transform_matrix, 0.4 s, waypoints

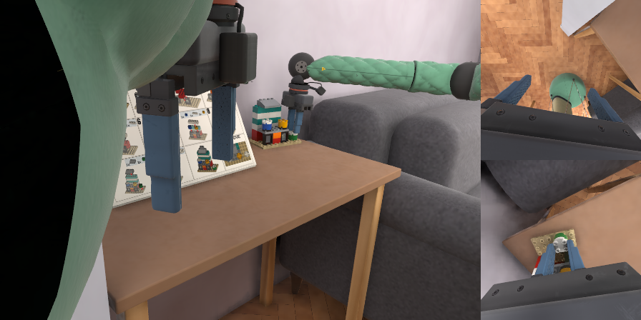R 863 -423 785, 2 7 -100, -95 31 0, 25. L 407 434 995, 0 0 -100, 41 -91 0, 110. Base. Camera 177 645 1113, 62 -71 -34, -75 -66 3
right matrix: -0.305 -0.952 0.019 0.863 -0.950 0.305 0.067 -0.423 -0.070 0.002 -0.998 0.785; gripper: 0.025
left matrix: 0.914 0.407 -0.003 0.407 0.407 -0.914 -0.005 0.434 -0.004 0.003 -1.000 0.995; gripper: 0.110
base: 0.000 0.000 0.000

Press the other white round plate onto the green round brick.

right matrix: -0.305 -0.952 0.018 0.864 -0.950 0.305 0.066 -0.423 -0.069 0.003 -0.998 0.785; gripper: 0.036
left matrix: 0.914 0.407 -0.002 0.406 0.407 -0.914 -0.005 0.433 -0.004 0.004 -1.000 0.995
